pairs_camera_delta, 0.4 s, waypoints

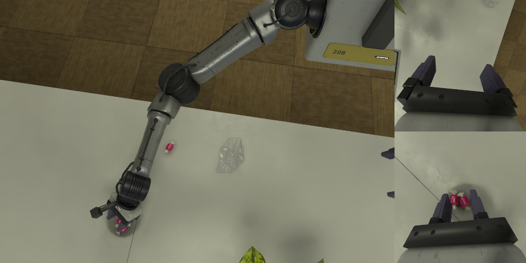R -248 277 1093, -41 71 58, -69 -66 31, 40. L 493 108 882, -51 32 80, 7 -91 41, 94. Base. Camera 1160, 0 -43 -91

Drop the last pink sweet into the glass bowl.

R: position x=+5 y=-21 z=-23 | L: position x=+0 y=+0 z=+0
